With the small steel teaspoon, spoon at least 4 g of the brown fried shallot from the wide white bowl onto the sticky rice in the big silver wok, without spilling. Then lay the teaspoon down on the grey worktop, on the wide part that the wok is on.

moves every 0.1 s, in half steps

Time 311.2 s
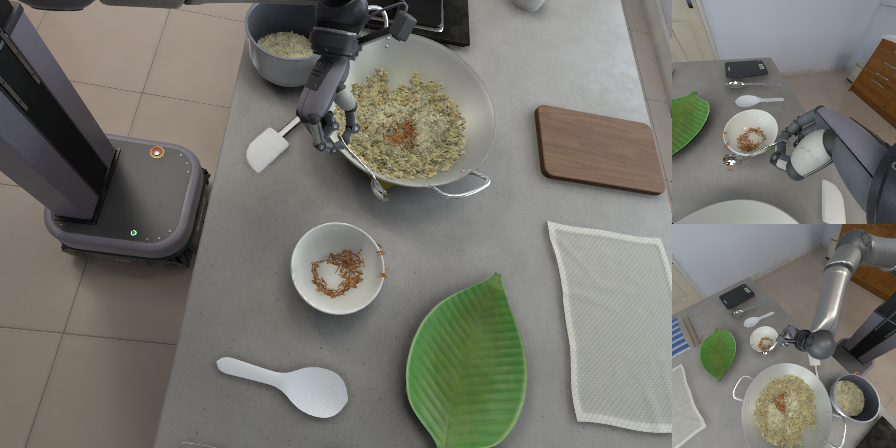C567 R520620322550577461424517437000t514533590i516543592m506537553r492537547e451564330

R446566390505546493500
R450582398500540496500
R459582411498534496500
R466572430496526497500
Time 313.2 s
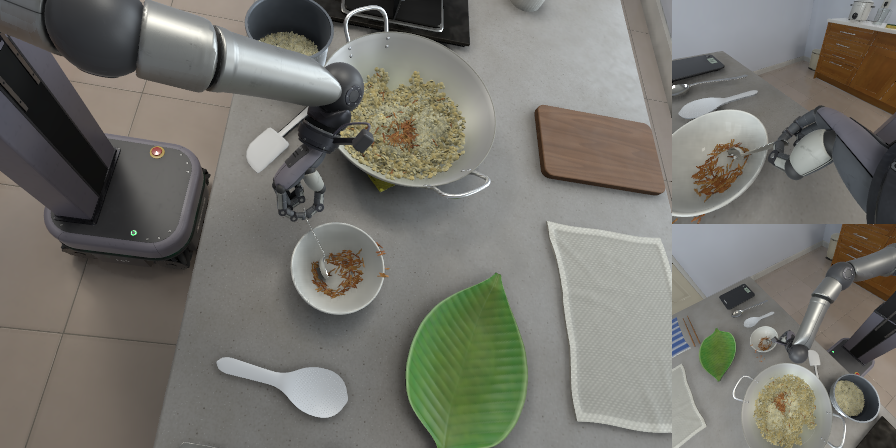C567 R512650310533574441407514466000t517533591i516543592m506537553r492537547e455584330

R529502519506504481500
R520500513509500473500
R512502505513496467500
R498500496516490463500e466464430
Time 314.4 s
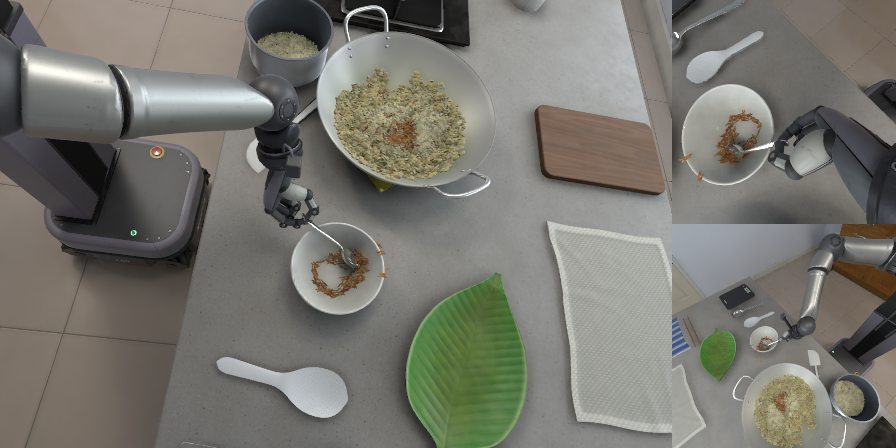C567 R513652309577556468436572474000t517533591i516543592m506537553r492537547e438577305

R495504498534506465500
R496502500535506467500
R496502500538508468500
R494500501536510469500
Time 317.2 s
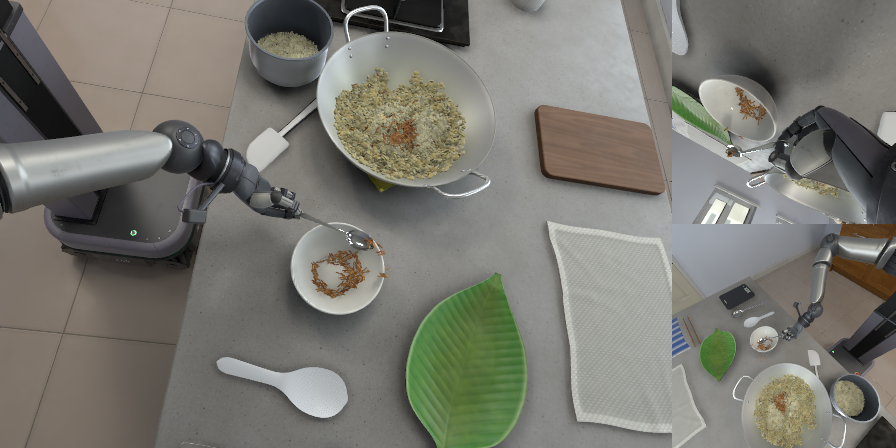C567 R510645311597494475509599512000t516533591i516543592m506537553r492537547e411589288

R519462566497486490500
R519462571497486490500
R519464575498486496500
R521466583496484502500
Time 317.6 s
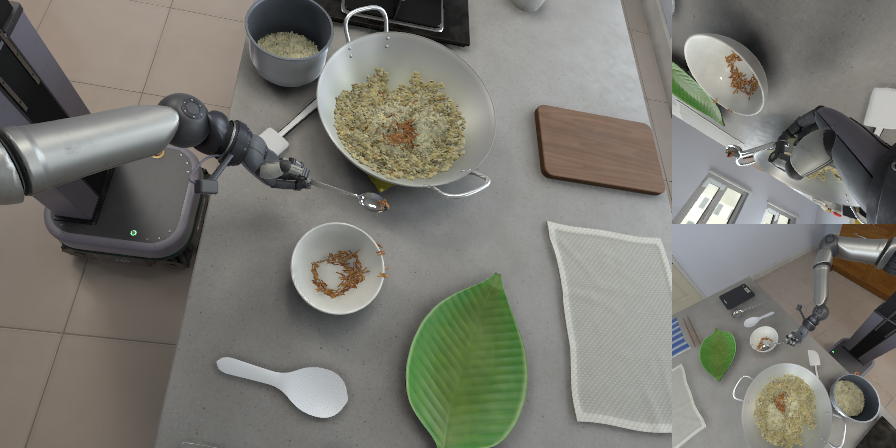C567 R513639321598490482513598512000t516533591i516543592m506537553r492537547e415588290

R523468589495482507500
R524470595495482509500
R524472595495482512500e554484529
R524474595493482512500e556480533
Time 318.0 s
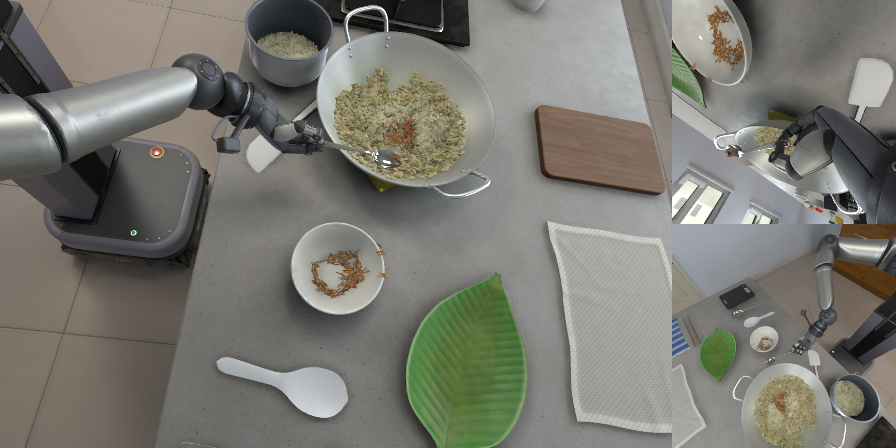C567 R518634338600495493506599510000t516533591i516543592m506537553r492537547e423585293

R523476587488482521500
R521480579481482534500t500515491
R522484572474484546500
R522488567469484555500
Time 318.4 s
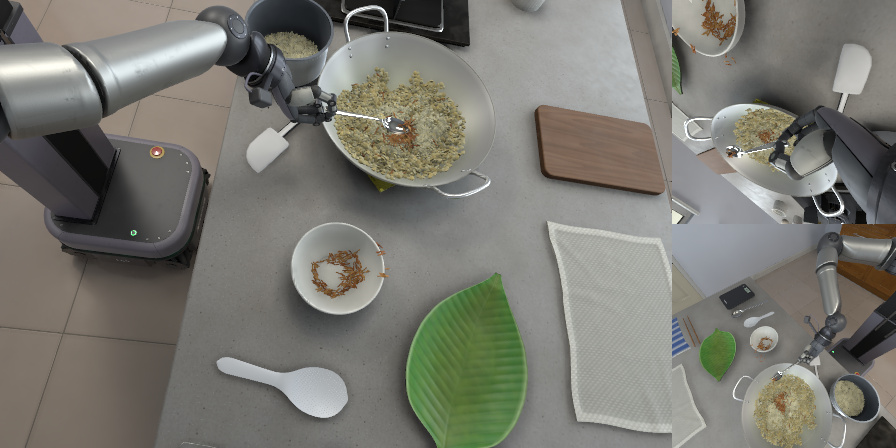C567 R521632349600509501491600501000t516533591i516543592m506537553r492537547e433578301

R524488562465484560500
R522490558462482559500
R519490544458478552500
R513492527453472545500
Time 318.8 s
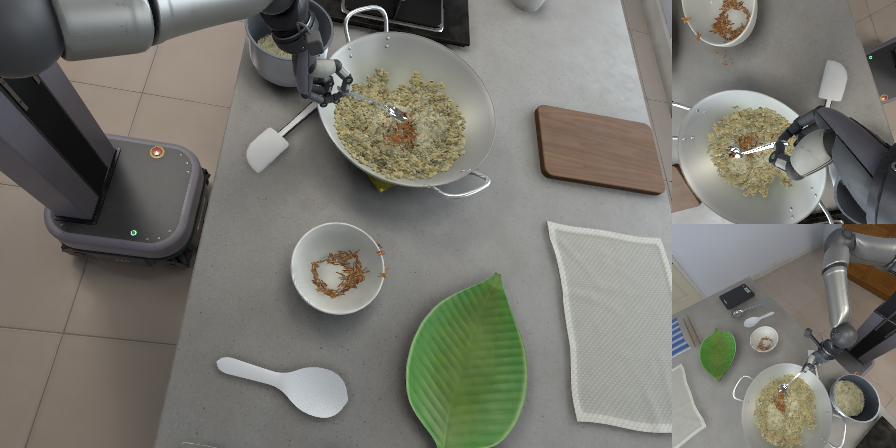C567 R525632358591540505462590479000t516533591i516543592m506537553r492537547e444569315

R511492508450468538500
R508492498446464535500
R509492496444464532500
R512492497444462532500
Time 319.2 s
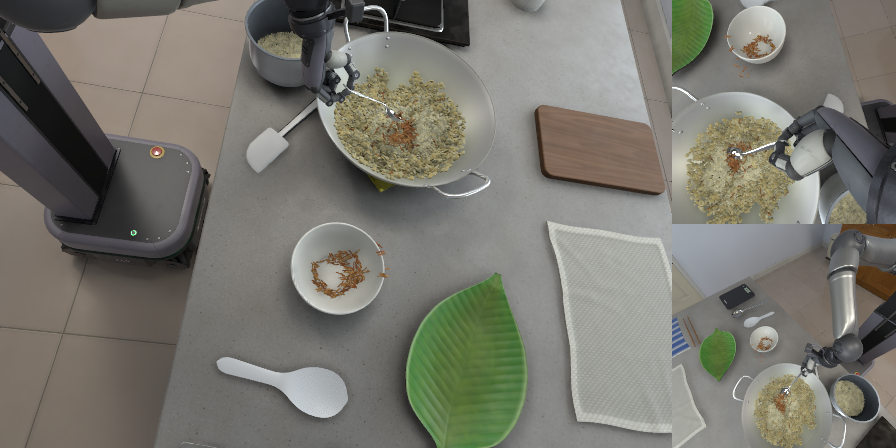C567 R527631358578562506452567443000t516533591i516543592m506537553r492537547e450566326

R513492500443462530500
R514492502444462532500
R513494505444462532500
R514494506444462532500
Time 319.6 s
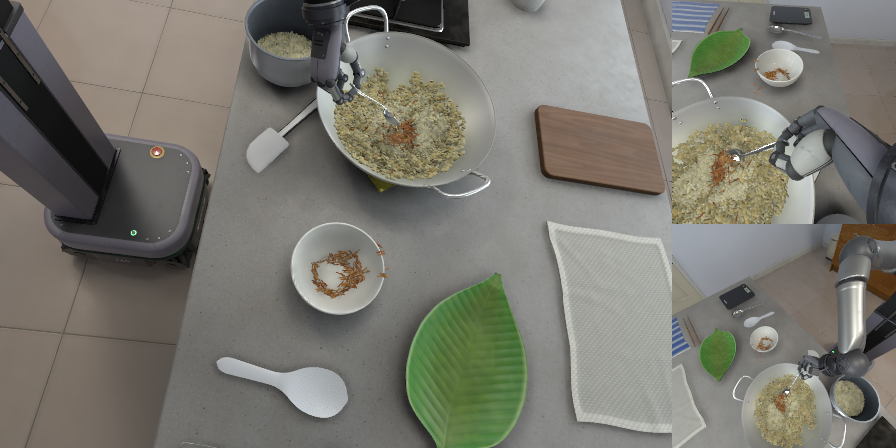C567 R529631358565576500458536417000t515533591i516543592m506537553r492537547e454565336

R515496508445464529500
R516494510451466526500
R513490509462474523500
R510488506476482519500
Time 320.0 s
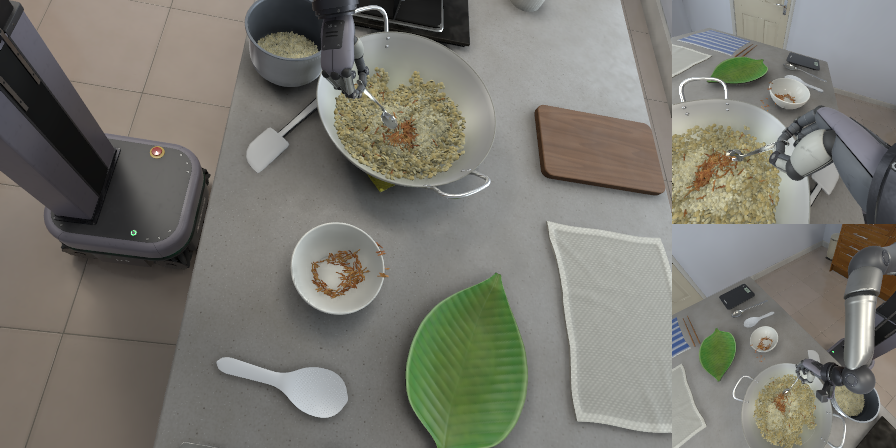C567 R531630359554583490471507405000t515533591i516543592m506537553r492537547e456567346

R506486504486490513500
R503488501491494509500
R501490502495496504500
hold
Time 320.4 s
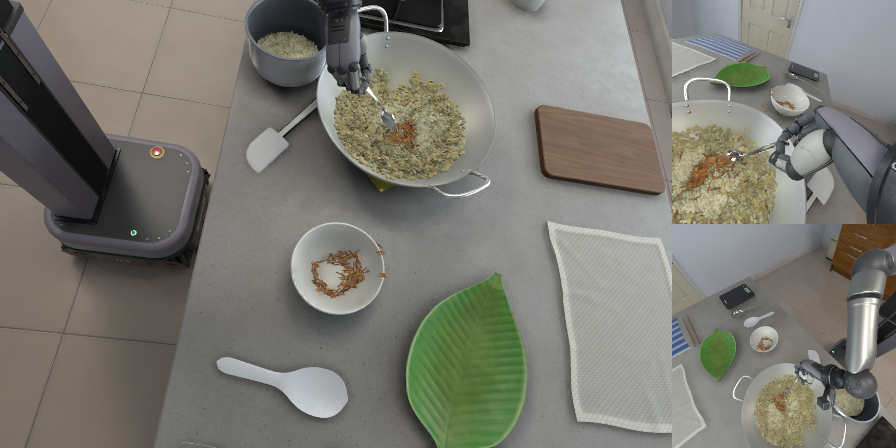C567 R532629359550586488474501403000t515533591i516543592m506537553r492537547e457568349

hold
hold
hold
hold
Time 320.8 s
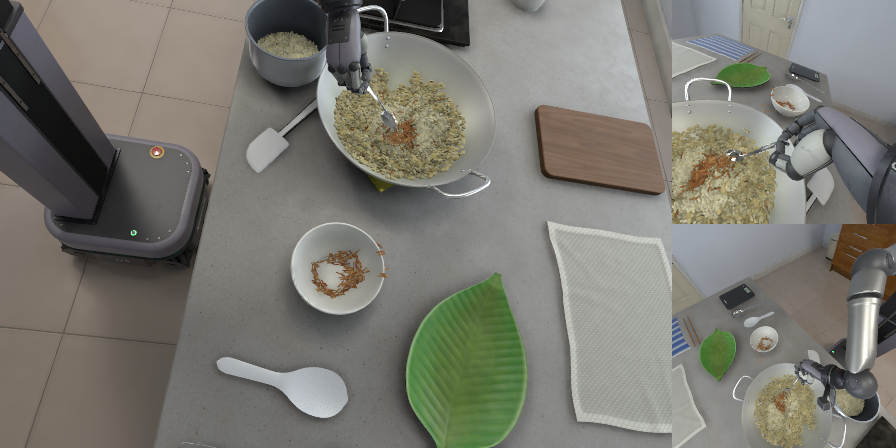C567 R532629359550586488475501403000t515533591i516543592m506537553r492537547e457567349

R488490495506508495500t500515490
R478482486514516488500
R462472476526528481500
R452464470532536475500
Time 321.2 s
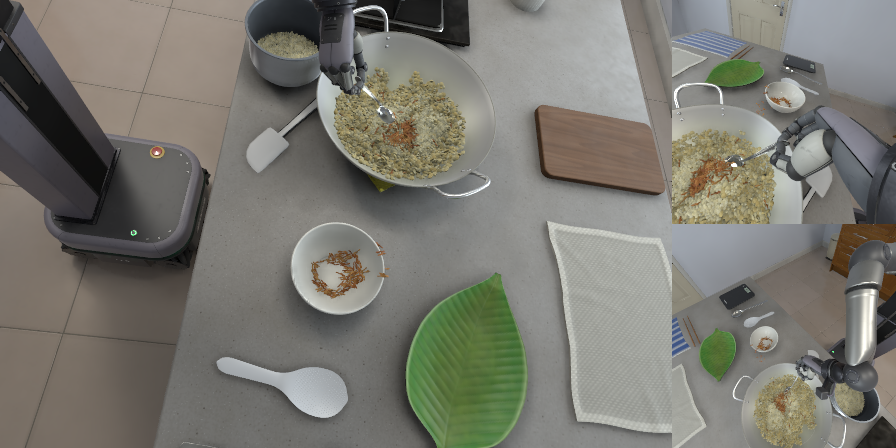C567 R529626357555583490466512407000t514533591i516543592m506537553r492537547e455565345

R447460468537542471500
R445460469539544470500
R447466468542540468500
R448476466545534469500
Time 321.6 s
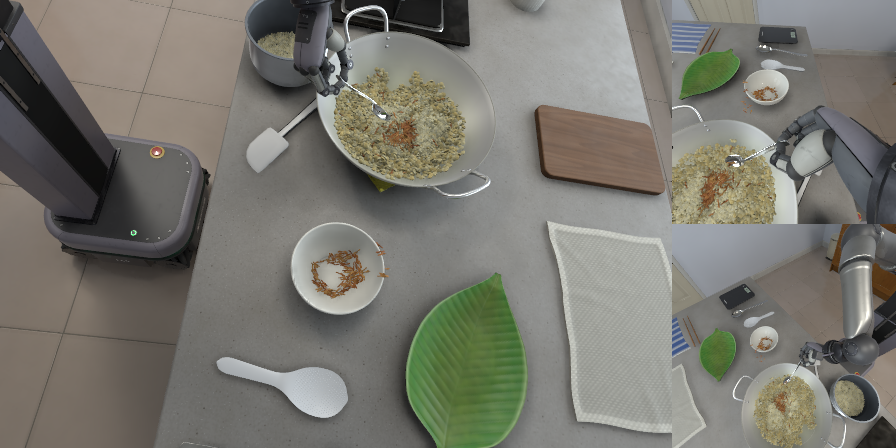C567 R521620351567574494450538422000t514533591i516543592m506537553r492537547e449558332

R451492459549524467500
R452508457552514466500e426514376
R456520455555506462500
R457526457557504461500
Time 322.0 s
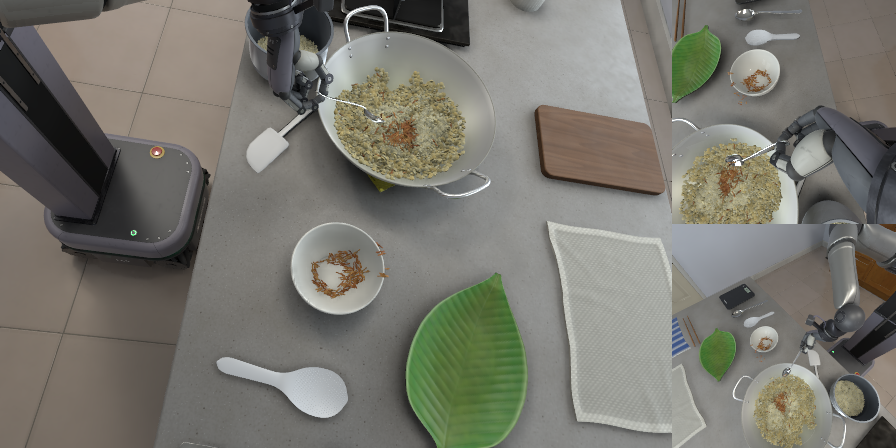C567 R514621345580560508455568442000t514533591i516543592m506537553r492537547e438559313

R460530459557502461500
R460532464557502461500
R464534468555502462500
R464536468554502460500
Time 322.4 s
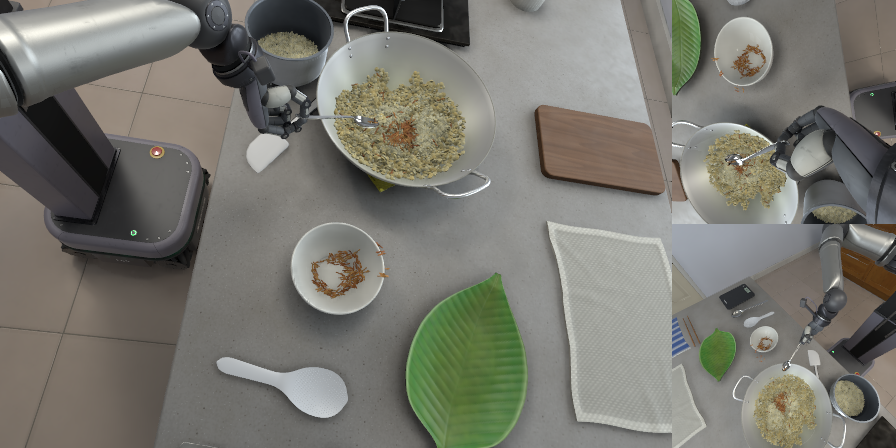C567 R508626339591536522472590468000t514533591i516543592m506537553r492537547e422568296

R457536461548502466500
R444536449540502472500
R427534433529500481500
R413536418519500489500
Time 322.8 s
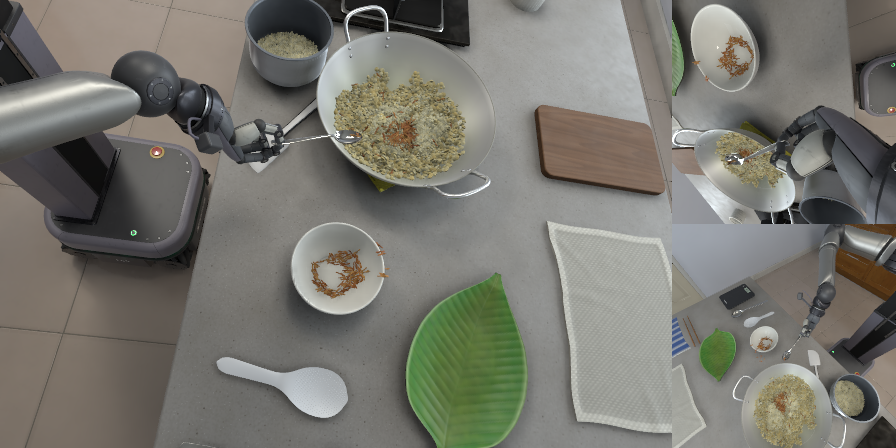C567 R499631330595517527486598489000t514533591i516543592m506537553r492537547e403581286

R405536406512500492500
R401536402510500493500
R401536402509500496500
R402536403509500496500
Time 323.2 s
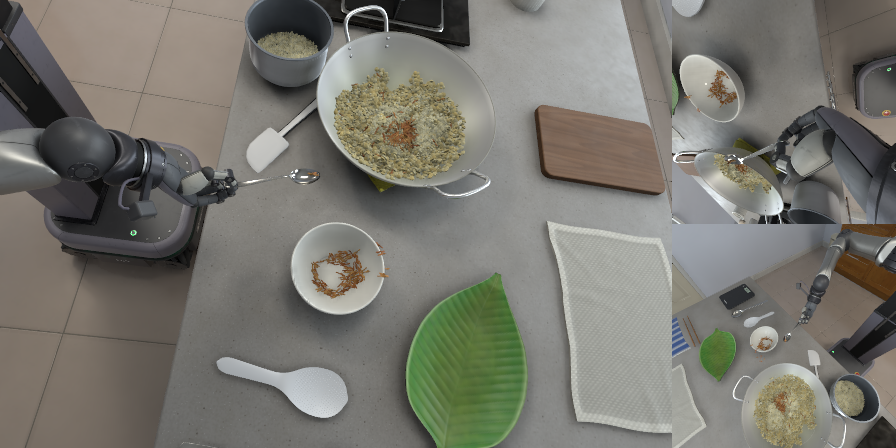C567 R484637314595512528489599495000t514533591i516543592m506537553r492537547e377596287

R407544410507502496500
R416554419506502495500
R431570431504500494500
R444584445503500492500
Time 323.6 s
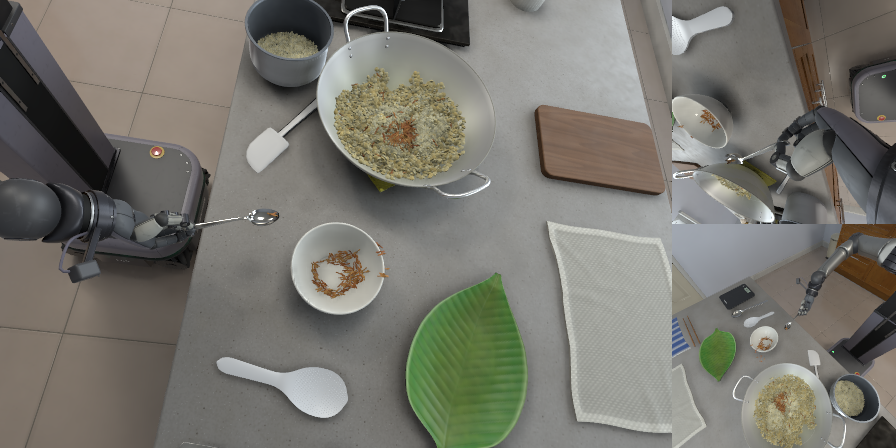C567 R471646301596508528492600499000t514533591i516543592m506537553r492537547e359603294

R453594454502500490500
R458596460500500491500
R467584469501500493500
R478570482500500496500
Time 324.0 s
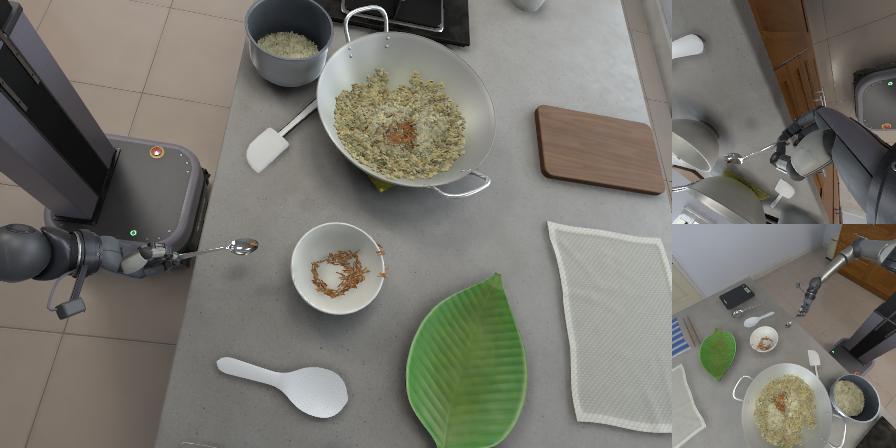C567 R464661294596503527497600500000t514533591i516543592m506537553r492537547e354609298

R489554492
R499544498
R503538501
R505534502
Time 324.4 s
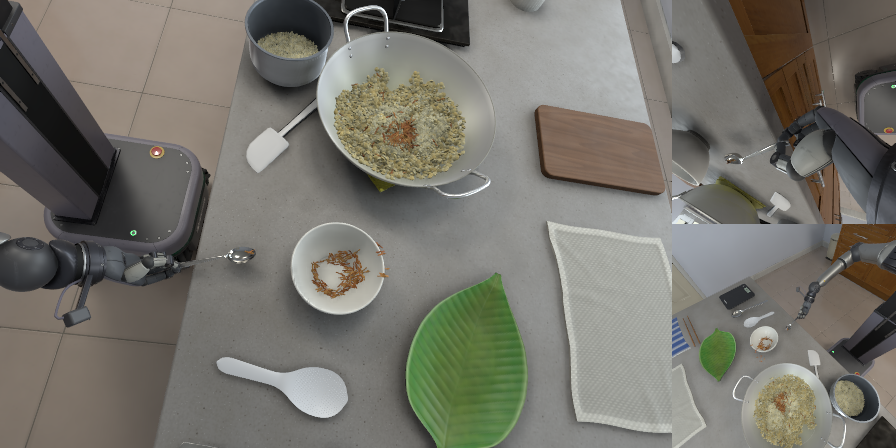C567 R463667293596502528498600500000t514533591i516543592m506537553r492537547e355613300

R504530503
R504524503
hold
hold
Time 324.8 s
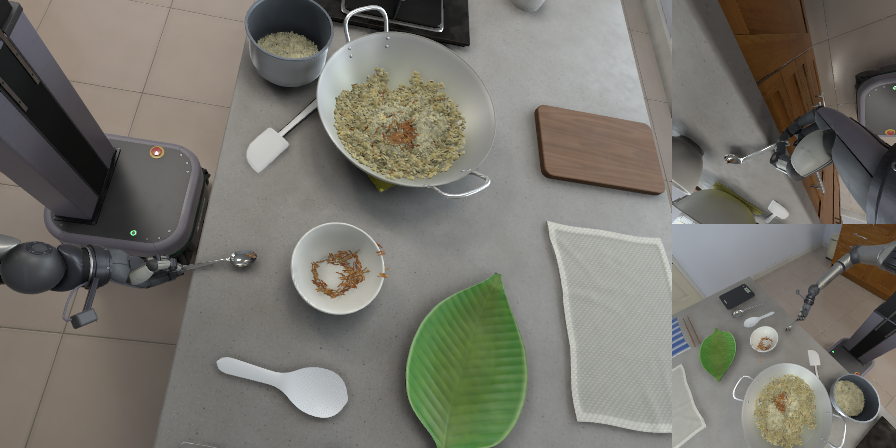C567 R464672294596503527497600500000t514533591i516543592m506537553r492537547e356616300

hold
hold
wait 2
R503500501
hold
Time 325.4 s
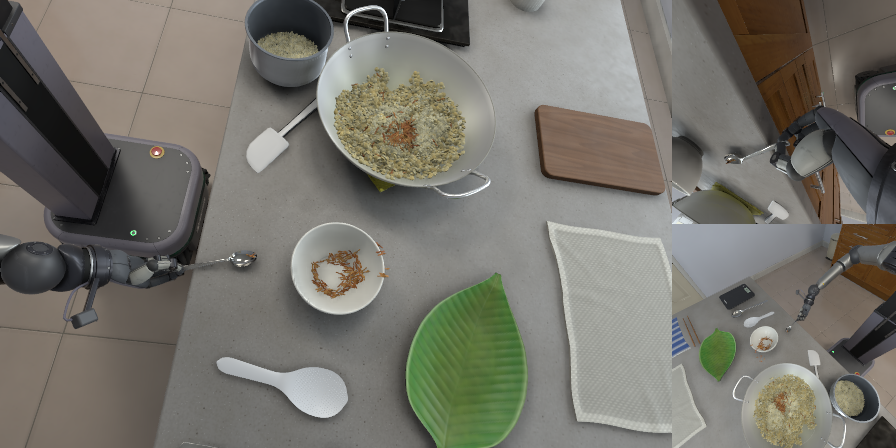C567 R464672293596503527497600500000t514533591i516543592m506537553r492537547e356616300

hold
hold
R503500501499500503500
R503500501498500505500
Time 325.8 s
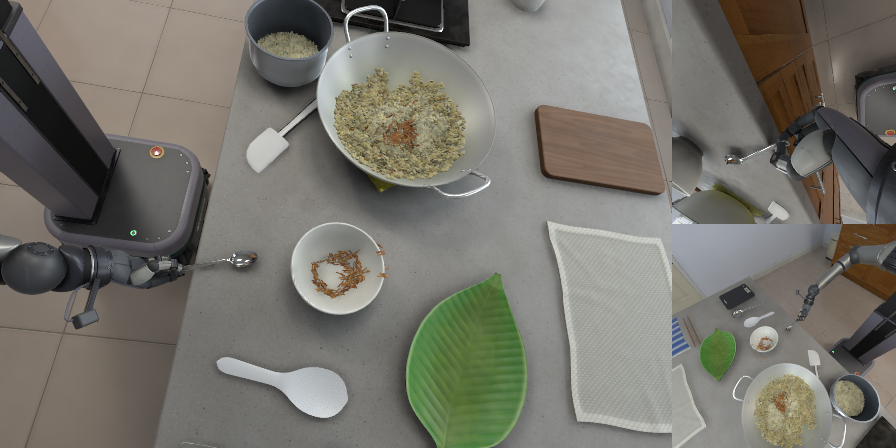C567 R464672293596503527497600499000t514533591i516543592m506537553r492537547e357616300

hold
R501500502
hold
hold
Rt502512493i503488491
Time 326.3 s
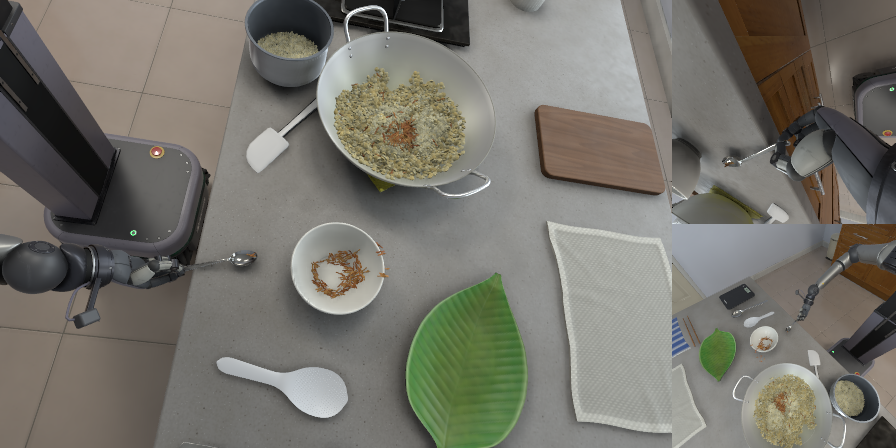C567 R464672293596505527495600499000t514533591i516543592m506537553r492537547e357614299

Rt500504498i501496498
Rt500499500i500501500
Rt500498500i500502500
Rt500496500i499504500
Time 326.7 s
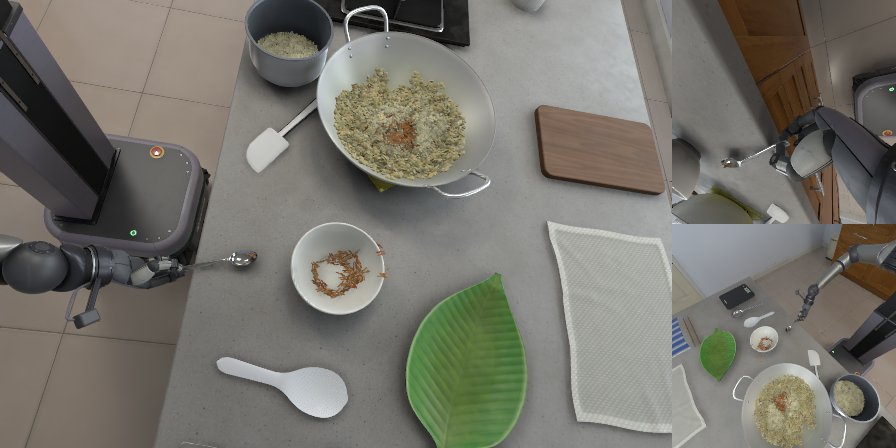C567 R464672293596505527495600499000t514531591i516545592m506537553r492537547e357614299

Rt500496500i499504500
Rt500489501i499511500m500499504r500499504
Rt500491501m500500505r500497505
Rt500496499m500500506r500498506
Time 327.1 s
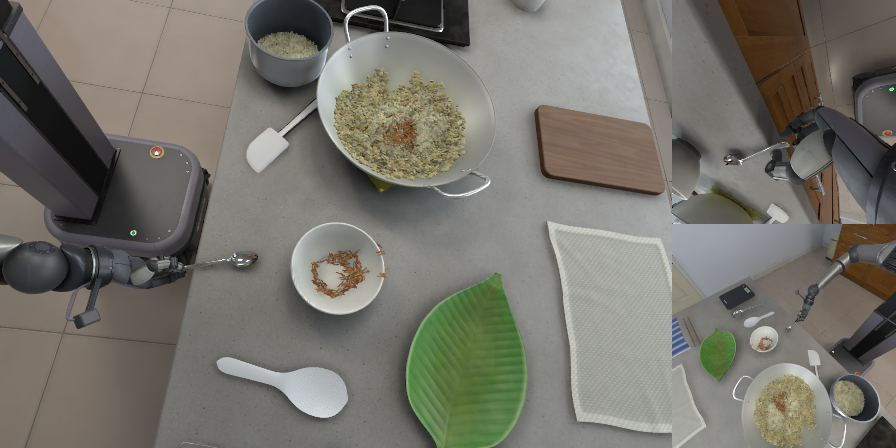C567 R464672293596505527495600499012t514521592i515555592m506537557r492534551e357614299

Rm500500505r500499504
Rm500500504r500500503
Rt501501500m500500503r500500502
hold
R491498500r500500501
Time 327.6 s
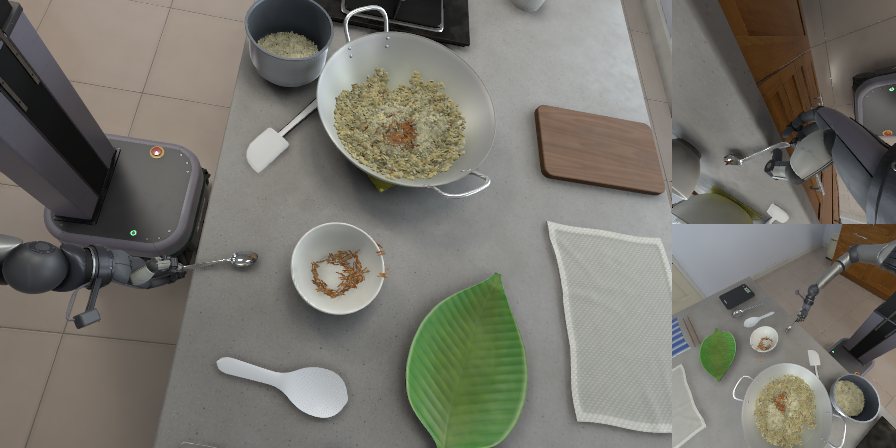C567 R464672293596505527495600499011t514523591i515556592m506537562r492534555e357614299

R480498496
R470498493
R464496491
R465496493
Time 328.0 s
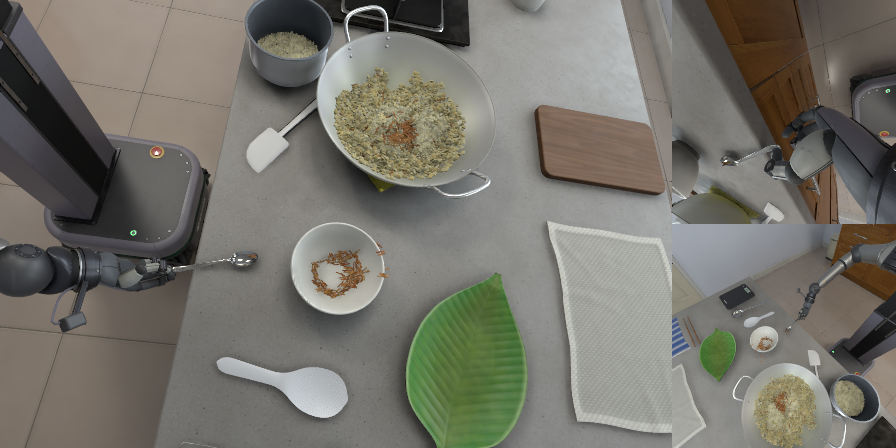C567 R460672292596505527495600499011t515523591i515556592m506537562r492534555e354615301

R468498493
R480498496
hold
hold
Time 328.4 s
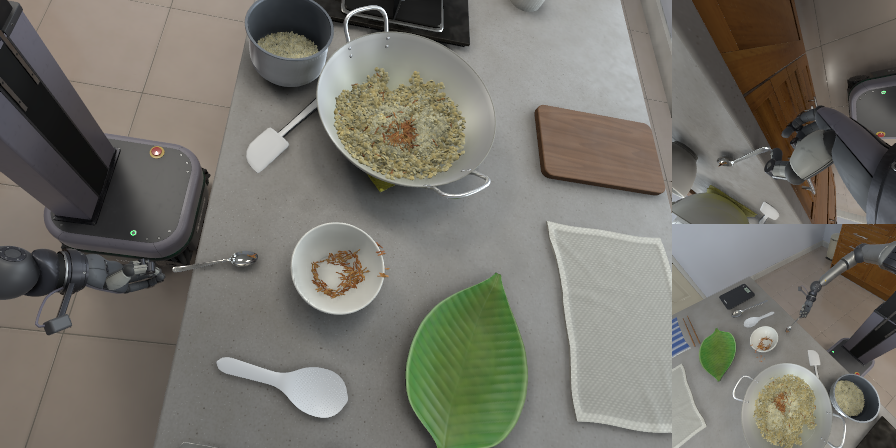C567 R456672291596505528495600499011t515523591i515556592m506537562r492534555e351615304

hold
Rt500504500i500495500
Rt500505500i500494500
hold
Ri501494500
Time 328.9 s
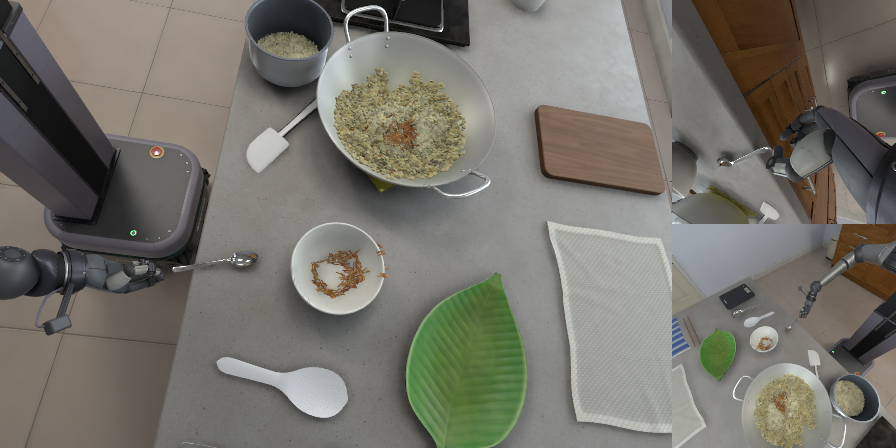C567 R456672291596505527495600499004t515527591i515551592m506537562r492534555e351615304

Ri501494500
Rt500501500i501494500
Rt500502500i501494499
Rt500504500
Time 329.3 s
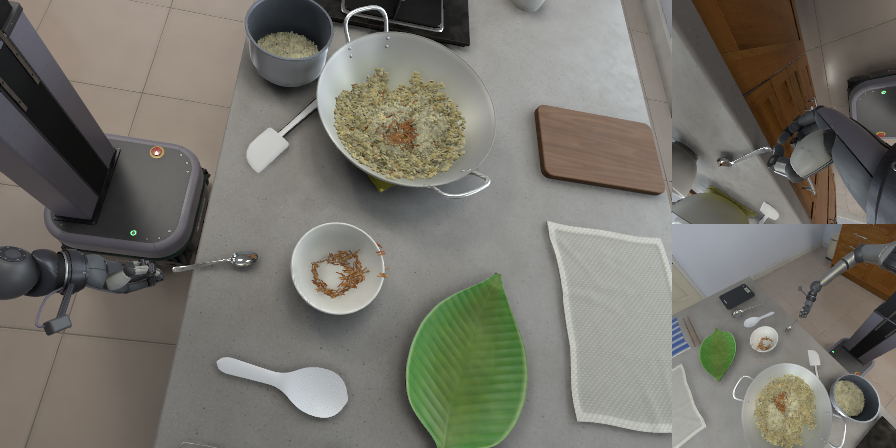C567 R456672291596505527495600499000t515528591i516544592m506537562r492534555e351615304

Rt500504500
R504496505t500505500
R511496508t500505500
R517494512t500505500e513490485
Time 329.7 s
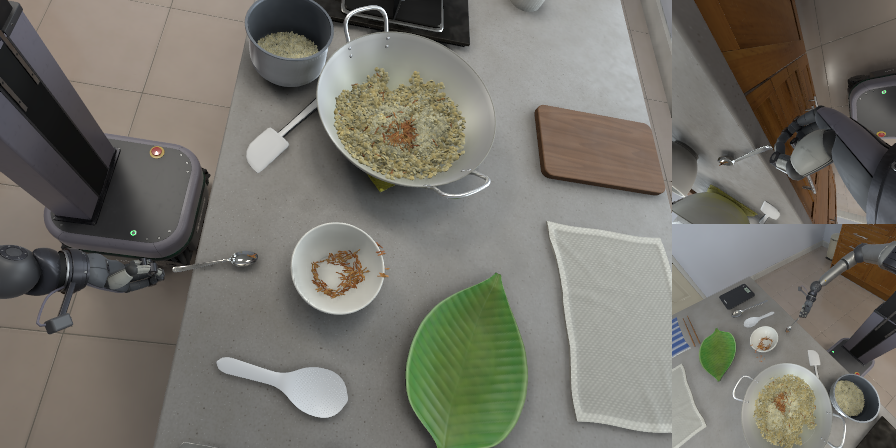C567 R457672292596505527495600499000t514533591i516543592m506537562r492534555e351615303

R524496513t500502498i500498498
R529496513t500502498i500497498m500500498r500500498
R529498510m500500497
R531498509r500500497
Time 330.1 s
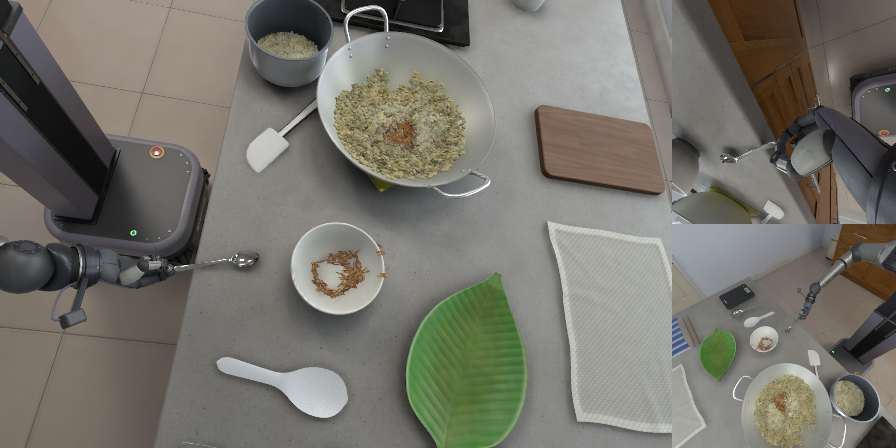C567 R461671293596505527495600499000t514533591i516542591m506537560r492534554e354613300

R533498508m500500497
R530498507r500500498
R526498507t501504498i501495498
R518500505t501507496i501493496m500500499r500501498
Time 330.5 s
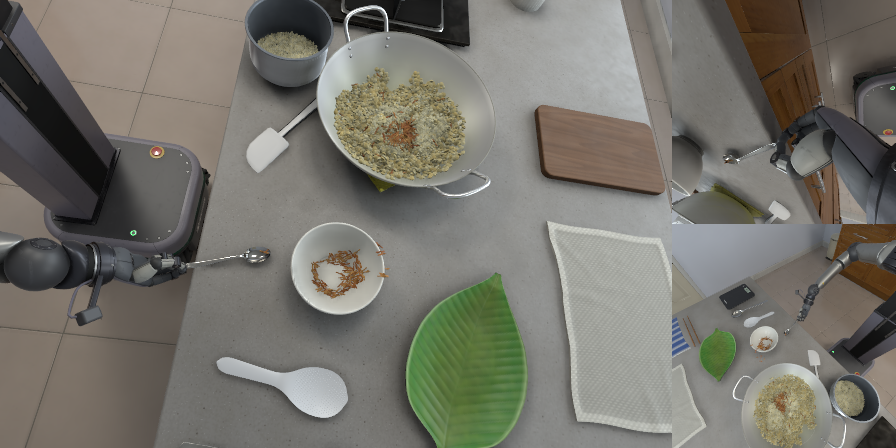C567 R465671294596505528495600499000t514533591i516542591m506537558r492534551e358612298

Rt502509495i502491495m500500497
Rr500500498
Rr500500498
Rm500500498
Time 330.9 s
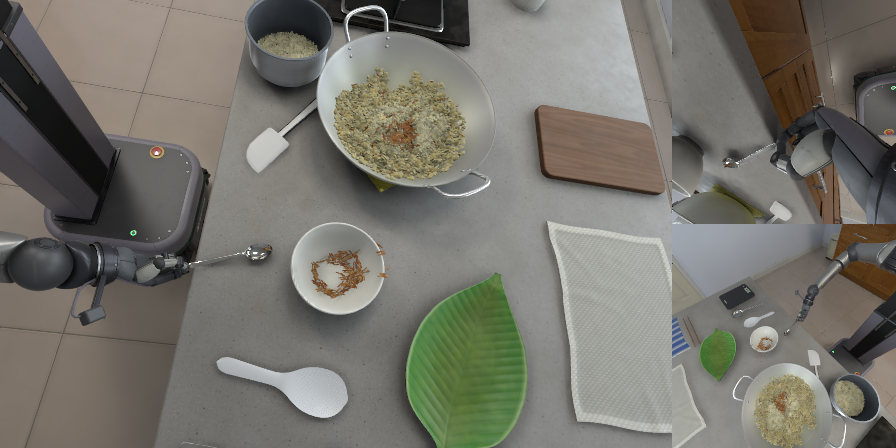C567 R466671294596505527495600499000t514533591i516541591m506537555r492535549e359612297

Rr500501498
Rm500501498
hold
R496498502t501507496i501495495
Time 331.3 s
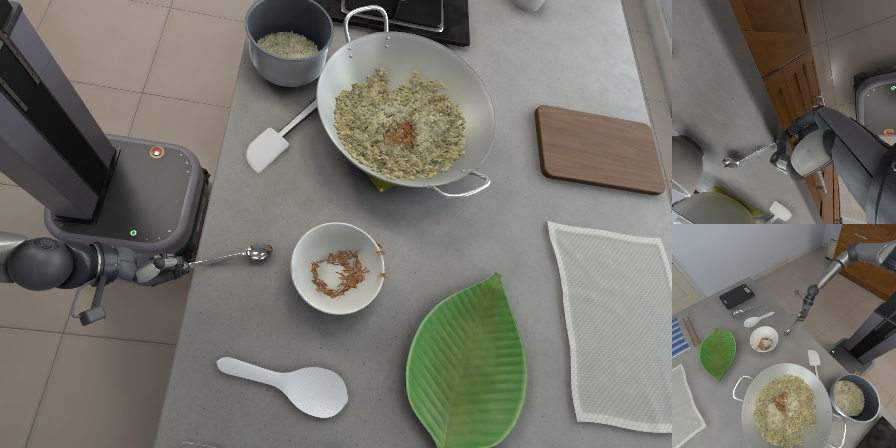C567 R466671294596505527495600499000t514533591i516541591m506538553r492536547e359612297

R488492499t500497501i499507500m500500502r500499503
R478478495499500503500t499483502i497522501m500499507r500498506
R471454492499500507500t498478501i497524501m499500507r500499507
R472424494497500512500t498481500i497521500
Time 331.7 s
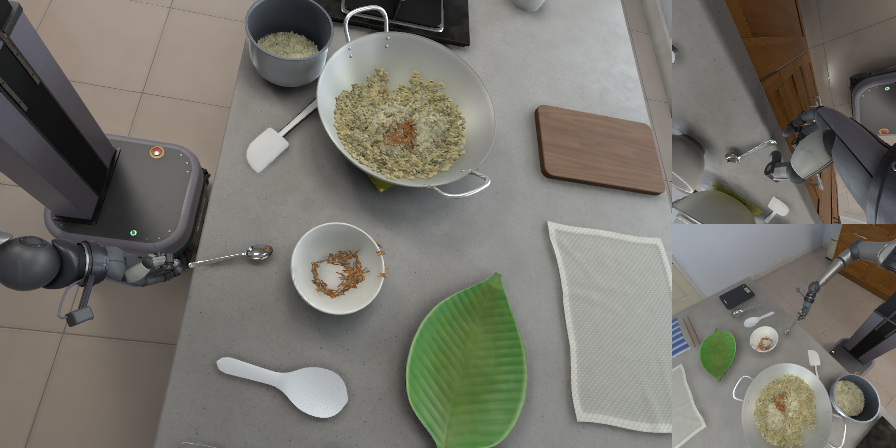C567 R462667293596507527493600499020t513517592i514562592m505537559r492534554e356610298

R483394497494500521500t499489499m500500504r500500503
R494384501494500523500t500495499m500499503
R499394503495500522500
R502420504497500517500
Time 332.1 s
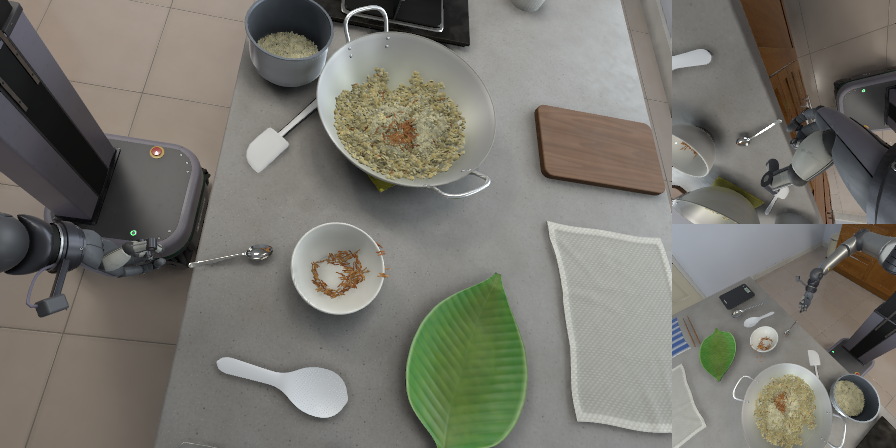C567 R461650293594519527481598496030t512510591i513569592m505537562r492534556e353600296

R501452502498500510500
hold
hold
hold
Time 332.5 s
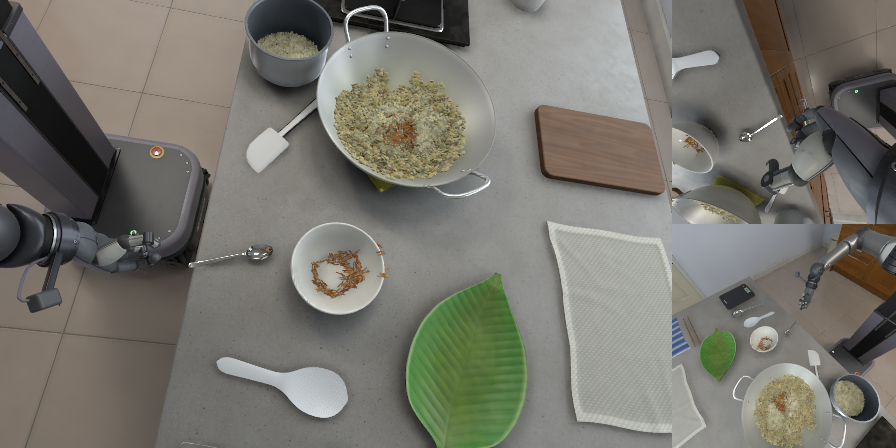C567 R461646293594522527478597495031t513510591i513569592m505537562r492534556e353599296

hold
hold
hold
hold
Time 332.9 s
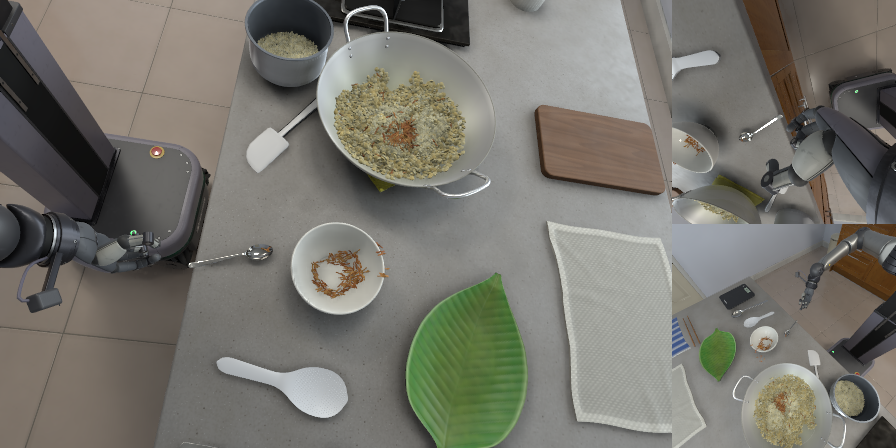C567 R461646293594522527478597495031t513510591i513569592m505537562r492534556e353599296

hold
hold
hold
hold
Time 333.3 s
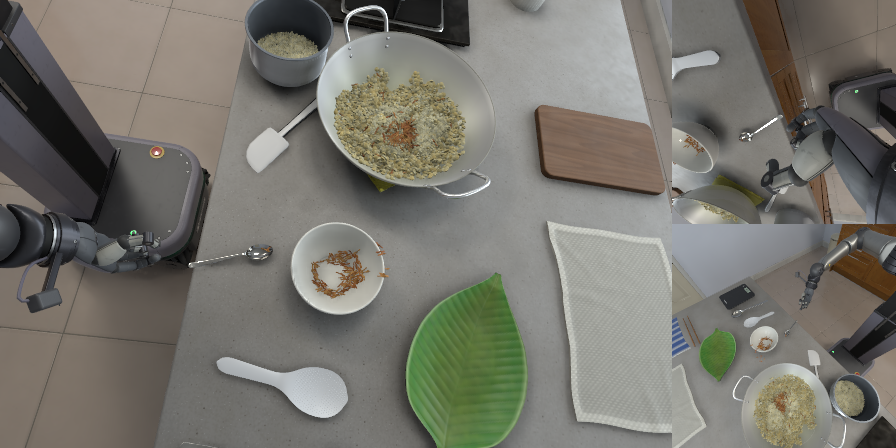C567 R461646293594522527478597495031t513510591i513569592m505537562r492534556e353599296

hold
hold
hold
hold
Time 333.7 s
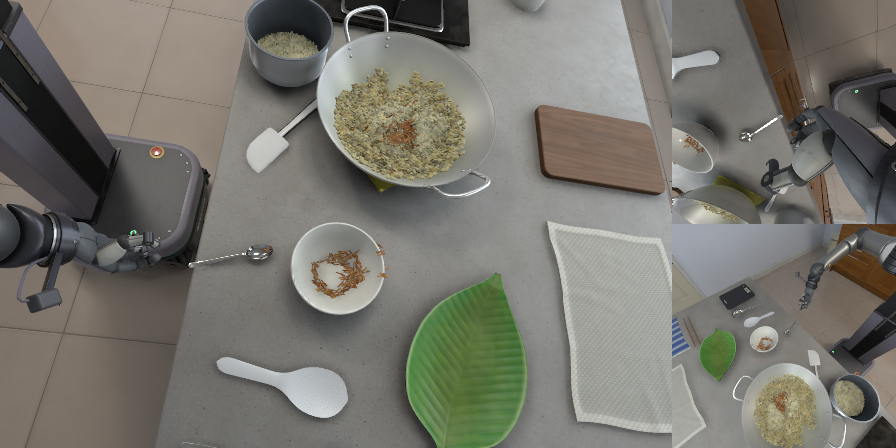C567 R461646293594522527478597495031t513510591i513569592m505537562r492534556e353599296

hold
hold
hold
hold
